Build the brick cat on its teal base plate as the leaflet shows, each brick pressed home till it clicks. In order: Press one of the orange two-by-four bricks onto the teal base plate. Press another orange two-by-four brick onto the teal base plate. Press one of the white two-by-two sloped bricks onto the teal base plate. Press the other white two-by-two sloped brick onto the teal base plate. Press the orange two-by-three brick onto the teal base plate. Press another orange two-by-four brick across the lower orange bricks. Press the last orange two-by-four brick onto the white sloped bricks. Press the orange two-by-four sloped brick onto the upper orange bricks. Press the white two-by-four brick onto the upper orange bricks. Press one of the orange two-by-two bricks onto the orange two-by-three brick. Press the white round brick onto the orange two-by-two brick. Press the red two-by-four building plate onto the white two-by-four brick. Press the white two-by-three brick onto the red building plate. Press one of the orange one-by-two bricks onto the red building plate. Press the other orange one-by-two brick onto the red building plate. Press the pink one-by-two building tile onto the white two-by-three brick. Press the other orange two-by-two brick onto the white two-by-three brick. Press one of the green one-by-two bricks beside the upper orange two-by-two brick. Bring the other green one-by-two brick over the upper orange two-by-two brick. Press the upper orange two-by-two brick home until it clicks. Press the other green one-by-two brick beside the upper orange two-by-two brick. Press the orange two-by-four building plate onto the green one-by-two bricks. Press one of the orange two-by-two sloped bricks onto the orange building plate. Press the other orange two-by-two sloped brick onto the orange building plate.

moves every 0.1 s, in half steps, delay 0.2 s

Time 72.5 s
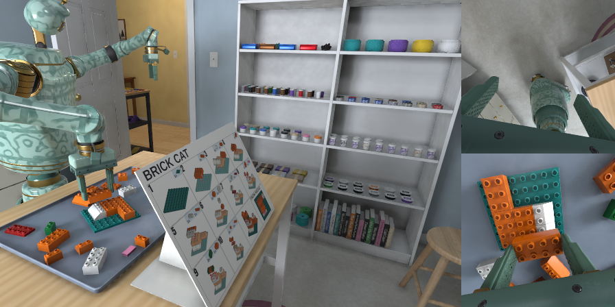C520 R402605433500600500426500433062e340529404 L393542645500600500541500409110e330511670

R504504501499502497500
hold
R498498499500500500500
hold
hold
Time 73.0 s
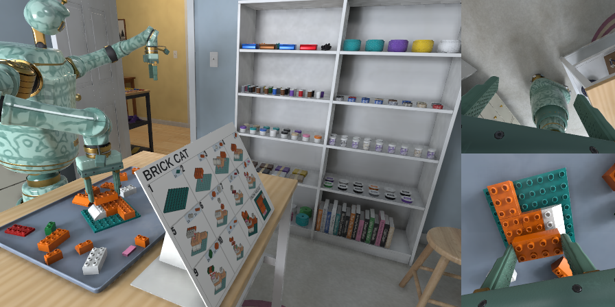C520 R405607433500600499423500436062e343530405 L393541645500600500541500409110e330511670

R499504502
R498508506
R498508506
R499506504
R497504503
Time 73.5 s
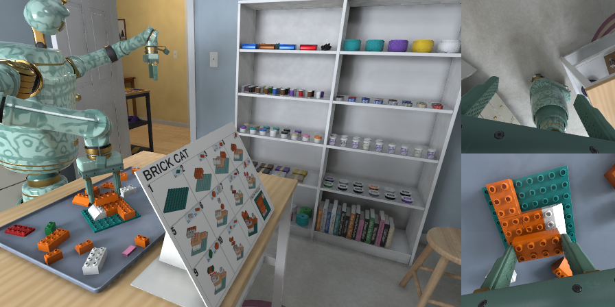C520 R405608434500600500423500436062e344531405 L393541645500600500541500409110e330511670

R497506503
R497514501
R500520500
R500528500
R500530500
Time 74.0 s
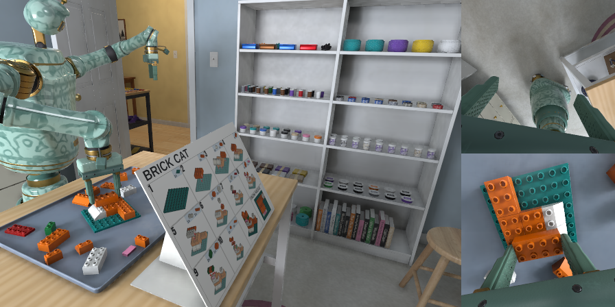C520 R405609434500600499423500436062e344531405 L393541645500600500541500409110e330511670

R498528499
R498526499
R498514499
R498502499
R500500500
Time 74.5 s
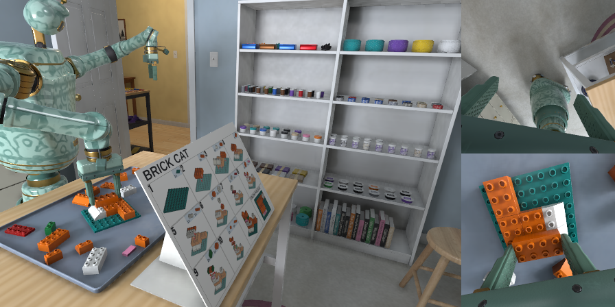C520 R405610434501600499423500436063e345531405 L393542646500600500541500409110e330511670

hold
hold
R498500499
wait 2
R498500499500500500510
R498500499500500500507
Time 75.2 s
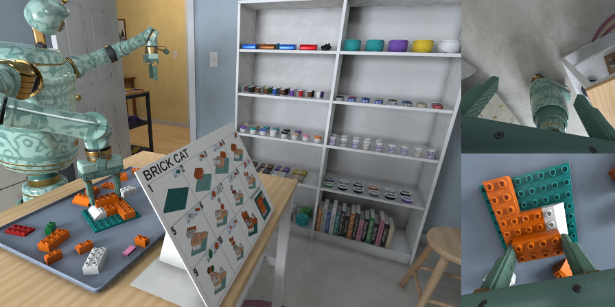C520 R405610434500600499423500436062e344531405 L393541645500600500541500409110e329511670

R500498500
R498480499501498503500
R496458494500494500500
R486450469500484500500
R476456441500474500500e449482489
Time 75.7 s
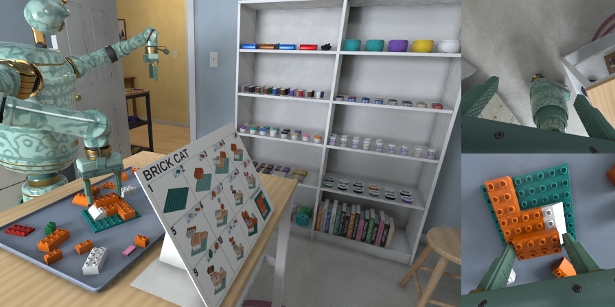C520 R405607434500600500424500435069e344531405 L393542645499600500541500409110e330511670

R467478420500468500500e443486491
R463500413500466500510
R462510410499464502500
R460514409499464502500
R463516413500464500500
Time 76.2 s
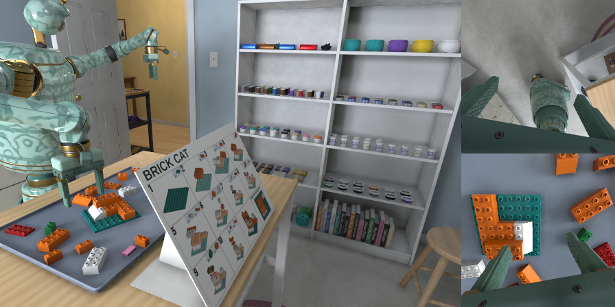C520 R399601419501600500440500420080e331526403 L393541645500600500541500409110e329511670

R464522417500466500500
R472532435500470500500
R482538459500476500500
R493528480498486499500
hold
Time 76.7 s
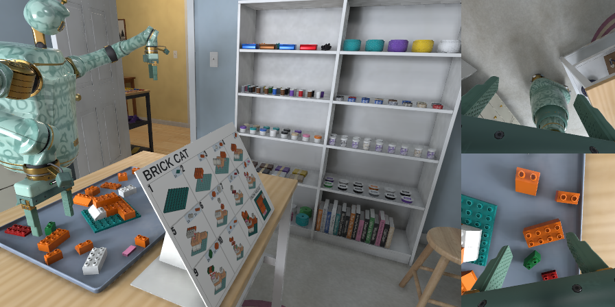C520 R389608397500600500470500405079e324523403 L393541645500600500541500409110e329511670

R498500499
hold
hold
R500512500
R499526502
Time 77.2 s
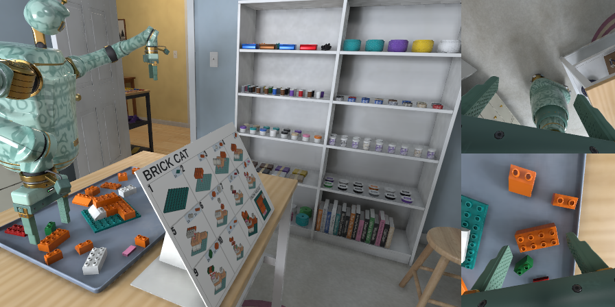C520 R388610395500600500474500403079e324523403 L393541645500600500541500409110e330511670

R499530502
R502524501
R500514500
hold
hold
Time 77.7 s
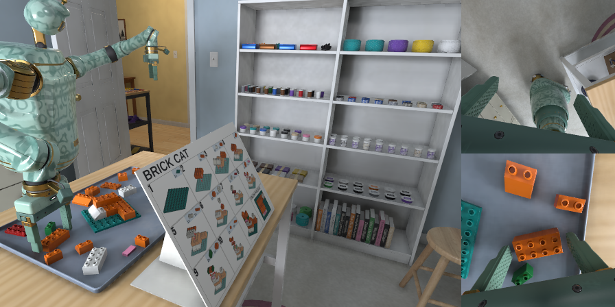C520 R388616395500600499474500403079e327525403 L393541645500600500541500409110e330511670

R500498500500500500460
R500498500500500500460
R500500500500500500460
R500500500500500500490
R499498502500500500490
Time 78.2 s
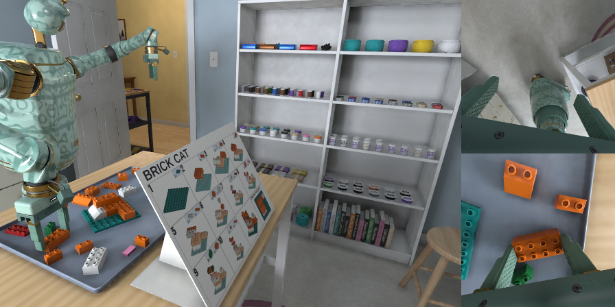C520 R388616395500600499474500404062e327525403 L393541645500600500541500409110e330511670

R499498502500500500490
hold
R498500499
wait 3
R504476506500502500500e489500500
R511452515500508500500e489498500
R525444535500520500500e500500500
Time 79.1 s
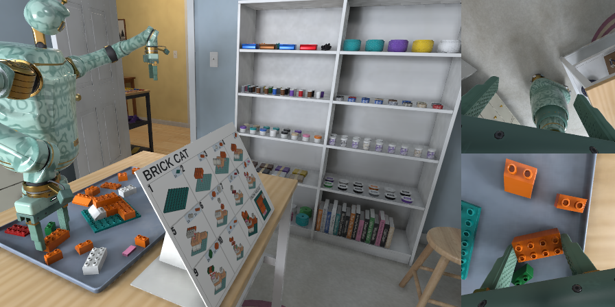C520 R388616396500600499474500404062e327525403 L393541645500600500541500409110e330511670

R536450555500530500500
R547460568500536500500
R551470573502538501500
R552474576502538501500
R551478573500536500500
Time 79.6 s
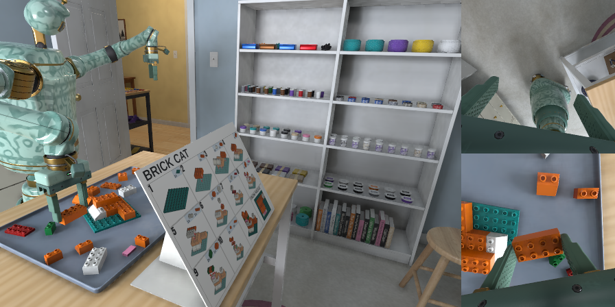C520 R397603408500600499452499412063e328525403 L393541645500600500541500409110e330511670

R548496570500536500500
R544516564500534500500
R528532543500526500500
R514538520501516498500
R502526507
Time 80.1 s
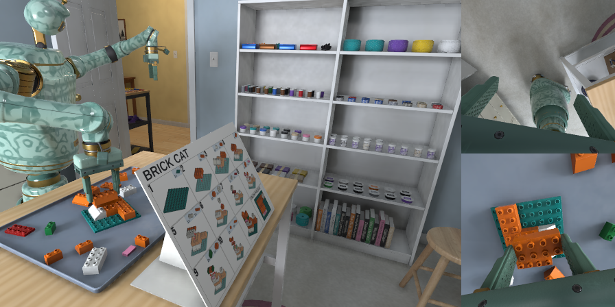C520 R410603426499600499427499432062e343530405 L393542645499600500541500409110e330511670

hold
R498500499
hold
hold
R497502503
R495506507
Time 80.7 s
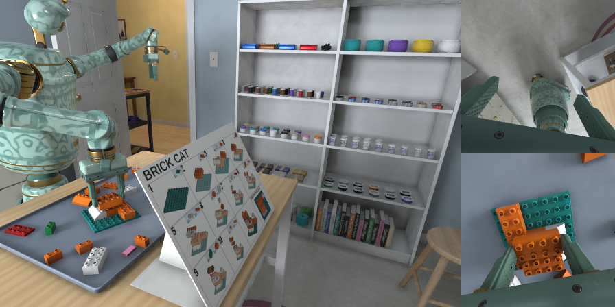C520 R411607427500600500423500436062e346531405 L393541645500600500541500409110e330511670

R495508507
R499506504
R499504502
R500506500
R500512500
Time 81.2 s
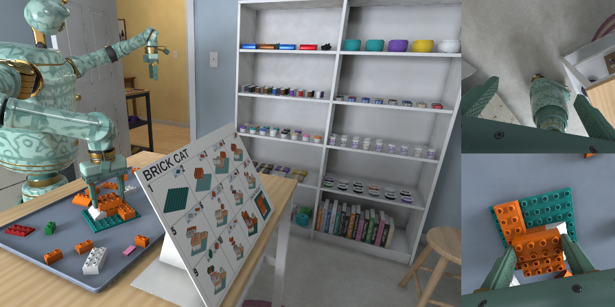C520 R410609428500600500423500436062e346532405 L393542645499600500541500409110e330511670

R498522499
R498528499
R498530499499500502500
R498528499
R498526499
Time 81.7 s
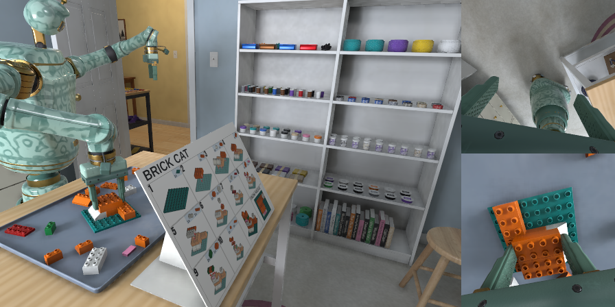C520 R410610428501600499423500436063e346532406 L393542645500600500541500409110e330511670

R498514499
R498504499
R498502499
hold
hold
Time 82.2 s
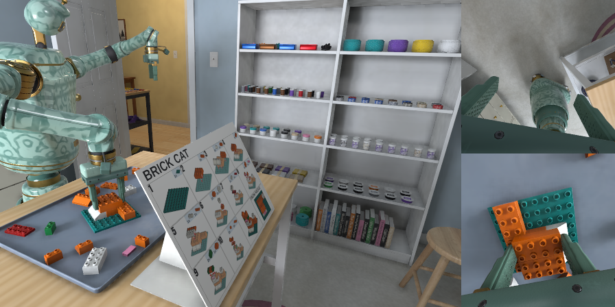C520 R410610428501600499423500436062e346532405 L393542645499600500541500409110e330511670

hold
R497502501500500500510
R497502501500500500507
R500500500
hold
R499496502
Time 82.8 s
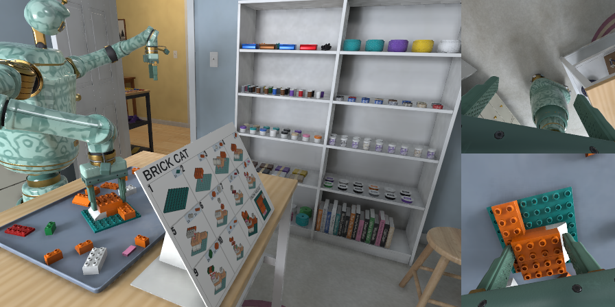C520 R410610428501600499423500436069e346532405 L393541645500600500541500409110e330511670

R494480504500504500500
R487462506500508500500
R479462511500520500500
R473472515502530501500
R467482517502536501500
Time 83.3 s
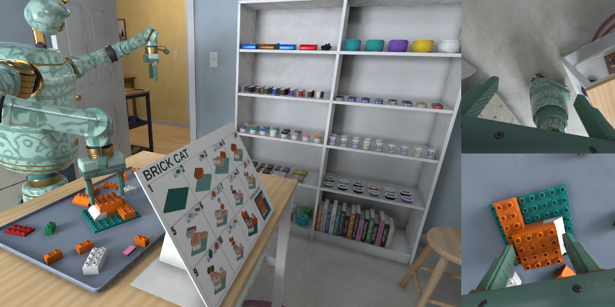C520 R408605429501600499421500439069e345531405 L393541645499600500541500409110e330511670

R464488520499538502510
R463494522499538502500
R466498521500536500500
R464500520500536500500
R464500520502536501500e480498496
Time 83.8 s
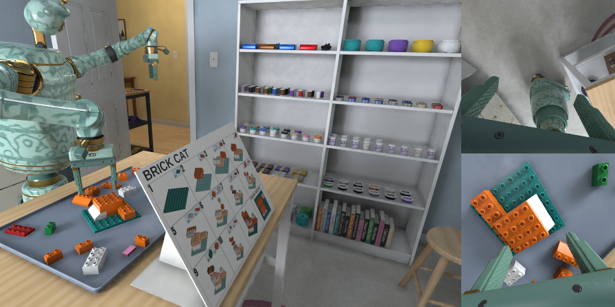C520 R400602435500600499405499469079e339528404 L393541645499600500541500409110e330511670

R462502522502536501500e478502496
R463502522500538500500
R464504520500538500500
R464510520502536501500
R467516519502536501500
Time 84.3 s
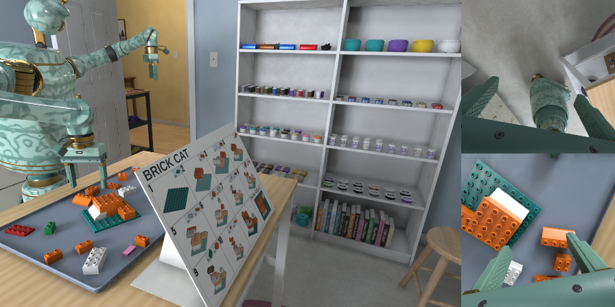C520 R392602440500600499400500498079e334527403 L393541645500600500541500409110e330511670

R472522517500536500500
R479530511500530500500
R486534508500522500500
R492524503500512500500
R497508501
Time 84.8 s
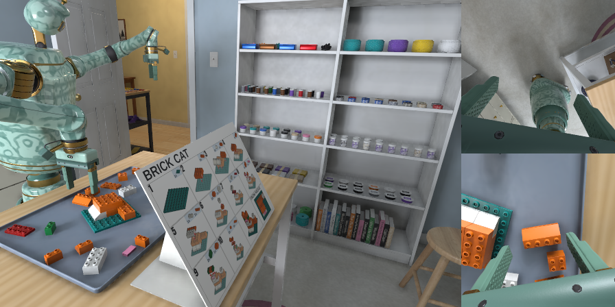C520 R383608445500600500405500532079e332527403 L393541645500600500541500409110e330511670

hold
hold
R499514502
R499528504
R499530504
R499522502
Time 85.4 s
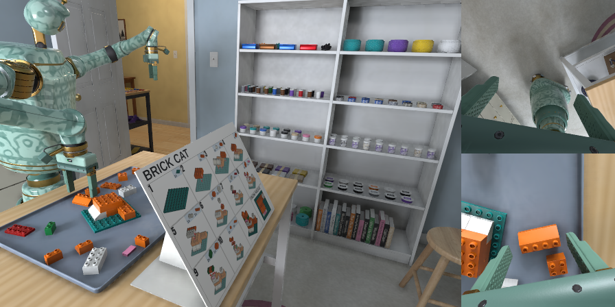C520 R383611445500600500406500535079e333528403 L393541645500600500541500409110e330511670

hold
R500502500
hold
R500500500500500500460
R500500500500500500460
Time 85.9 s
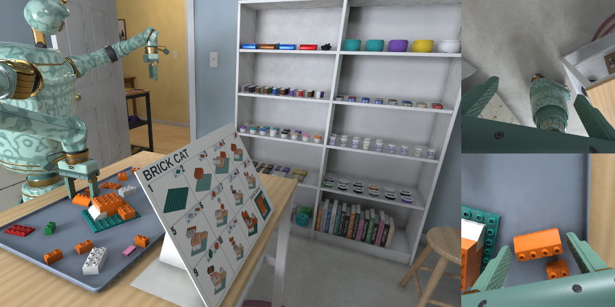C520 R383616446500600500406500535079e335529403 L393541645500600500541500409110e330511670

R498500499500500500460
R498500499500500500490
R498500499500500500490
R500500500500500500490
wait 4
R500480500500496500500
R500462500500490500500
R500464500500480500500
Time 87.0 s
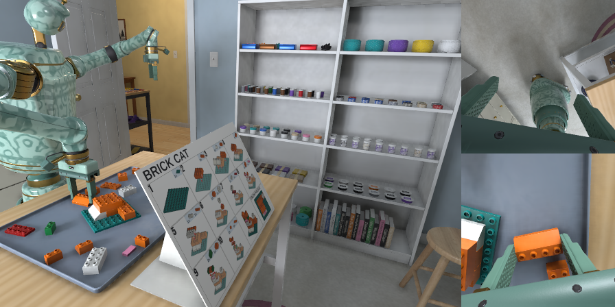C520 R383616446500600500406500535062e335529403 L393542645500600500541500409110e330511670

R503476499500468500500
R505482498500462500500
R505482498500462500500
R505484498500462500500
R506484496500462500500
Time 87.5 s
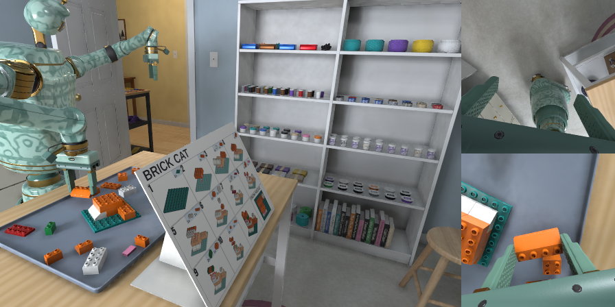C520 R384609445500600500401500514062e333527403 L393542645500600500541500409110e330511670

R508486495500462500500
R510486495500462500500
R512488496500462500500
R512488496500462500500
R513490494500462500500
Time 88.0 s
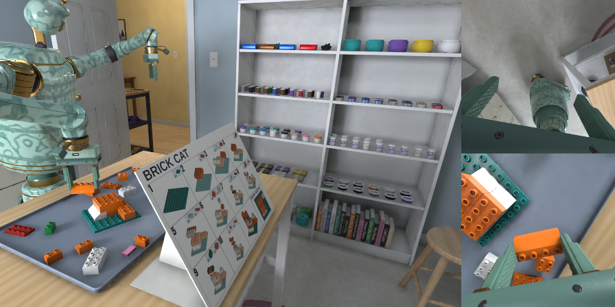C520 R386605444500600500402500479062e332526403 L393541645500600500541500409110e330511670

R513492494500462500500e503508499
R515492495500462500500
R516492493500462500500
R514494492500462500500
R516496493500462500500
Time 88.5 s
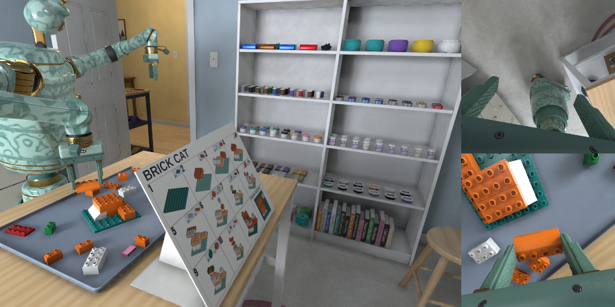C520 R389603443500600500415500447062e334527403 L393541645500600500541500409110e329511670

R515496495500462500500
R516496493500462500500
R516496493498462499500
R516496493498462499500
R516496493500462500500
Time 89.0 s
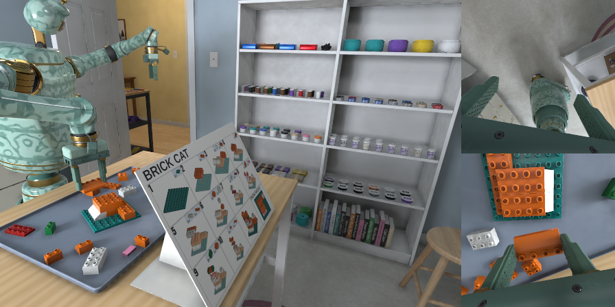C520 R393601441500600500439500421062e336527403 L393542645500600500541500409110e329511670

R515498495500462500500
R516498493500462500500
R516498493500462500500
R516496493501462498500
R515496495501462498500
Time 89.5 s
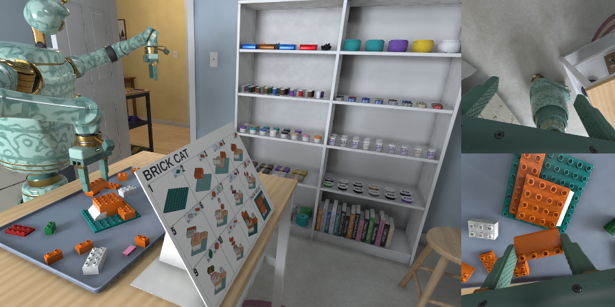C520 R398601439500600499470499404062e339528404 L393541645500600500541500409110e329511670

R515496495500462500500
R516498493500462500500
R516498493500462500500
R516498493500462500500
R516498493500462500500
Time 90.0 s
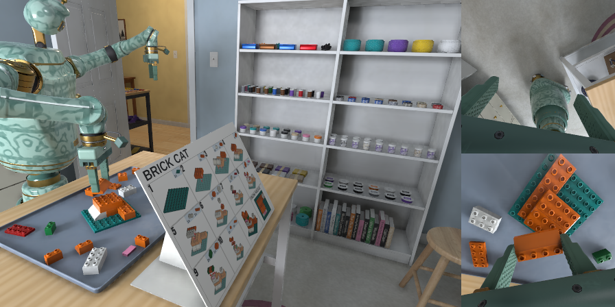C520 R402600438500600500505500400062e341528404 L393542645500600500541500409110e329511670

R517498494500462500500
R517500496500462500500
R516500493498462499500
R514500492498462499500
R516502493500462500500
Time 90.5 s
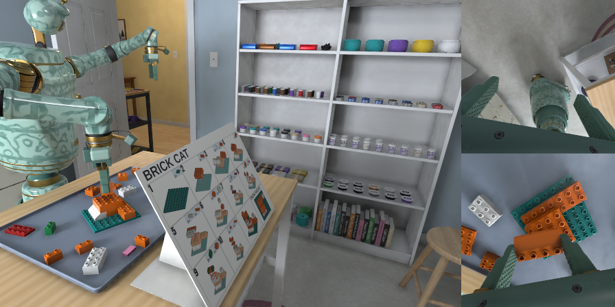C520 R407600436500600500540500408062e344530405 L393541645500600500541500409110e329511670

R517508494500472500500
R520514493500484500500
R513510494500492500500
hold
hold
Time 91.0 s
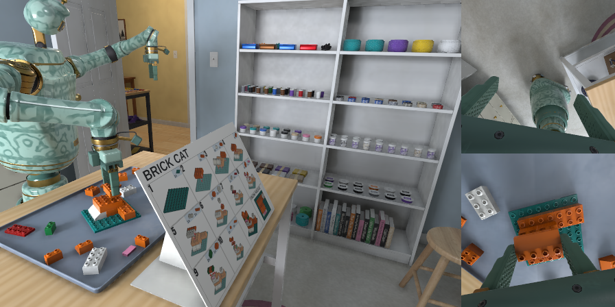C520 R411602434500600500563500423062e347531406 L393541645500600500541500409110e329511670

hold
R496504499
R494508500502502501500
R494506500
R496504499
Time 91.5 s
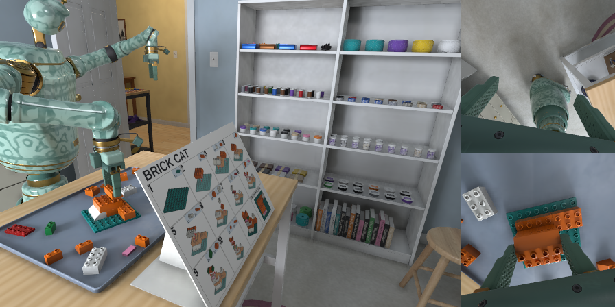C520 R412603434500600500564500423062e348532406 L393542645500600500541500409110e329511670

R496506499
R496506499
R498514499
R500522500
R500528500
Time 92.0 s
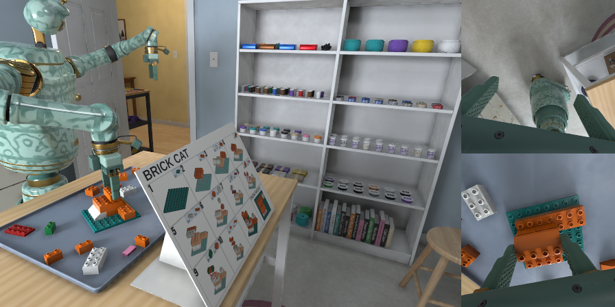C520 R411604434500600501564501423062e347531406 L393542645500600500541500409110e329511670

R500530500
R498528499
R498526499
R498516499
R500504500
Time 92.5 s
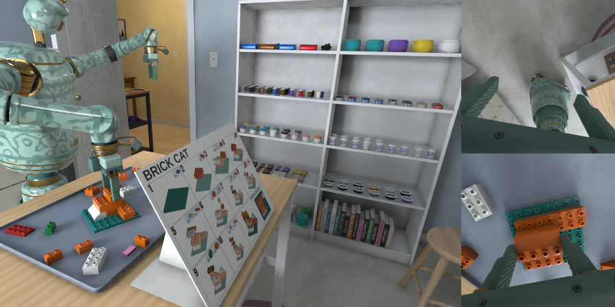C520 R411605434501600500564500423063e347532406 L393542646500600500541500409110e330511670

R500502500
hold
hold
R498502499502500501510
R498502499502500501507
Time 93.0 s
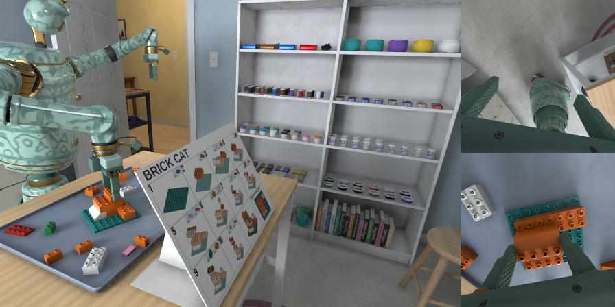C520 R411605434501600500564500423062e347532406 L393542645500600500541500409110e329511670

hold
hold
R499494502
R500474496
R501456486500506500500
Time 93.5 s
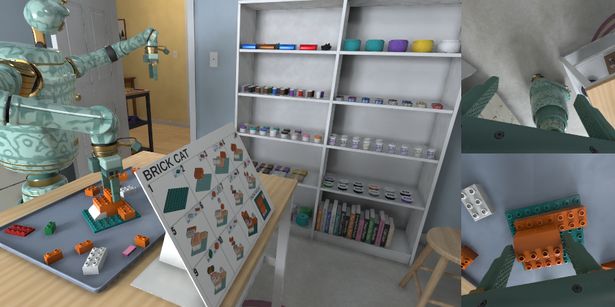C520 R411605433500600501564500423069e347532406 L393541645500600500541500409110e329511670

R509456456500514500500
R515470424499524502500
R518490404499528502500
R518508400498528499510
R520518398498528499500
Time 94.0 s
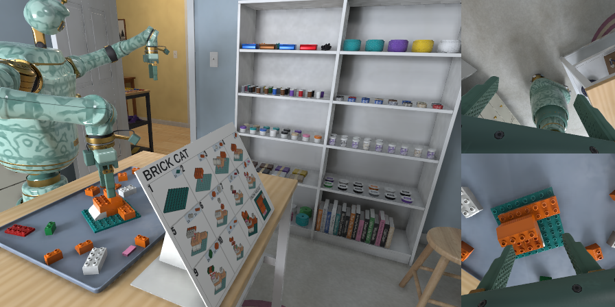C520 R413597422500600501554501416069e345529405 L393541645500600500541500409110e329511670

R518520398498528499500
R520520398498528499500
R518520398498528499500
R518524404498528499500
R515530411498526499500
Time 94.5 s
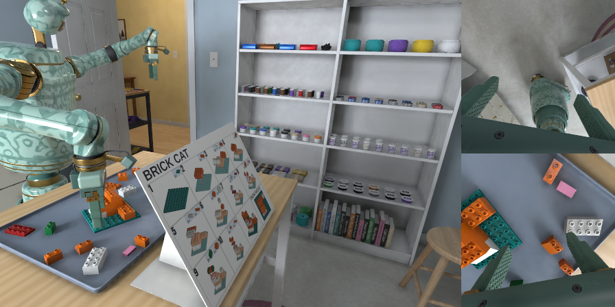C520 R418601395500600501530501405079e347531406 L393541645500600500541500409110e329511670

R511538433498522499500
R508542458498518499500
R504528480
hold
R499500497497500501500
